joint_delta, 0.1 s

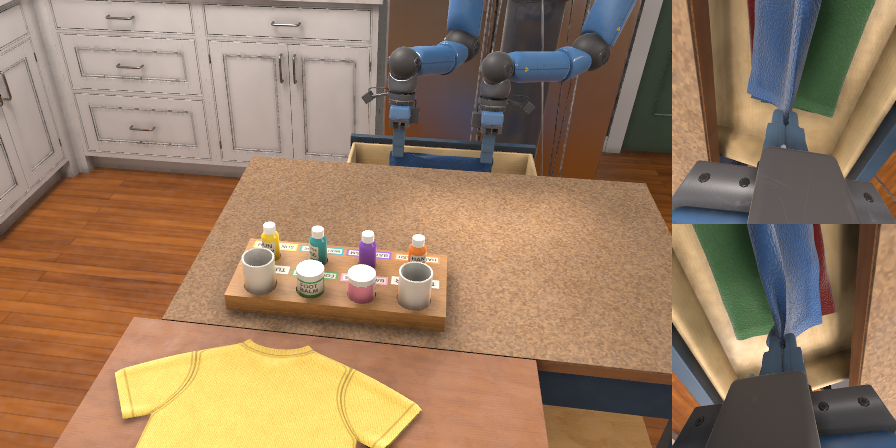R joints 27 -7 111 5 -94 -116, 401 -359 792, 20 0 -98, 98 -1 20, 5. L joints -52 15 85 -9 -93 -40, 403 -136 791, 20 0 -98, -98 1 -20, 4. Torso joints 668. Base. Camera 1828 -295 1541, -81 -13 -57, -15 99 -1

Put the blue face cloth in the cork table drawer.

R503495487494504495499 L496494491511509507499 B500500500
